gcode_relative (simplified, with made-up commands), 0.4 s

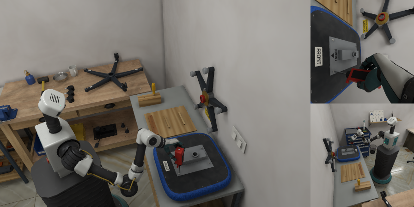R 511 -424 231, 18 -54 -82, 94 34 -2, 36, tips 8 17 125, 20 66 124, 4 69 124, -12 71 121, -27 71 109. Base. Camera -18 -1116 1337, 40 66 -64, 82 -56 -7

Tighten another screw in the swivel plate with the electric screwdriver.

G91 G1 X-4.9 Y-0.8 Z7.7 A-0.4 B-0.3 C15.2 S21.0
